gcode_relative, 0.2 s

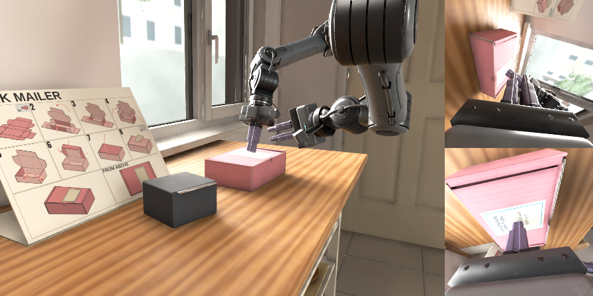R 392 1 830, 1 38 -93, -100 4 0, 0. L 283 94 894, 91 -27 -30, 31 -1 95, 12. Base. Camera -38 922 1034, 49 -85 -20, -87 -50 0

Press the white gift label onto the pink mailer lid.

T1 G91 G1 X-26.4 Y1.3 Z3.1
